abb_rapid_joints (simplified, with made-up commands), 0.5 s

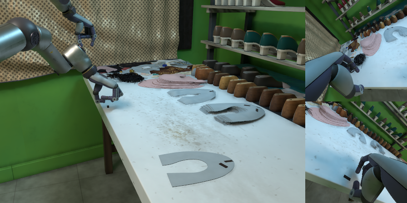R joints -53 88 57 -62 53 105, 533 286 19, 0 0 -100, 98 -21 0, 5, tips 17 32 113, 25 70 115, 5 36 98, -11 30 88. L joints 27 18 94 -31 24 15, 502 577 238, 0 0 -100, -91 -41 0, 18, tips 16 -23 137, 25 -79 138, 6 -36 99, -11 -31 88. Camera 294 -839 435, 34 88 -33, 93 -36 0
T_ROB_R: MoveAbsJ [-52.7,87.6,56.8,-61.9,53.1,105.0], v10, fine, tool0;
T_ROB_R: g_MoveTo 4.7;
T_ROB_R: Set_thumb [17.5,31.9,112.9];
T_ROB_R: Set_index [24.8,69.8,114.6];
T_ROB_R: Set_middle [5.5,36.3,98.4];
T_ROB_R: Set_ring [-10.9,30.4,88.3];
T_ROB_L: MoveAbsJ [26.7,18.4,93.9,-30.8,23.6,14.9], v10, fine, tool0;
T_ROB_L: g_MoveTo 17.8;
T_ROB_L: Set_thumb [16.4,-23.2,136.7];
T_ROB_L: Set_index [24.9,-78.8,138.3];
T_ROB_L: Set_middle [5.5,-36.2,98.6];
T_ROB_L: Set_ring [-10.9,-30.6,88.0];

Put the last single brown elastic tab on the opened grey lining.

T_ROB_R: MoveAbsJ [-53.1,95.9,43.6,-58.8,55.7,100.0], v150, fine, tool0;
T_ROB_R: g_MoveTo 4.5;
T_ROB_R: Set_thumb [17.5,31.8,112.9];
T_ROB_R: Set_index [25.5,69.8,114.5];
T_ROB_R: Set_middle [5.5,36.2,98.5];
T_ROB_R: Set_ring [-10.9,30.4,88.4];
T_ROB_L: MoveAbsJ [26.7,18.4,93.9,-30.7,23.7,14.8], v10, fine, tool0;
T_ROB_L: g_MoveTo 17.9;
T_ROB_L: Set_thumb [16.6,-23.0,136.7];
T_ROB_L: Set_index [25.3,-78.8,138.3];
T_ROB_L: Set_middle [5.5,-36.2,98.7];
T_ROB_L: Set_ring [-10.9,-30.2,88.3];
